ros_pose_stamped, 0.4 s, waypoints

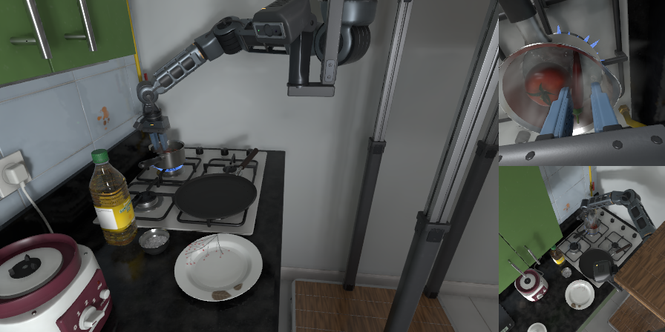R 944 -143 976, -1 -13 -99, 100 -6 -1, 26. Camera 447 864 1424, 12 -88 -46, -99 -13 -2
pose: {position: {x: 0.9440, y: -0.1427, z: 0.9761}, orientation: {x: 0.727, y: 0.683, z: -0.050, w: 0.043}}
gripper: {position: 0.0264}

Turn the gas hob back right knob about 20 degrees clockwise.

pose: {position: {x: 0.9433, y: -0.1467, z: 1.0258}, orientation: {x: 0.774, y: 0.628, z: -0.037, w: 0.064}}
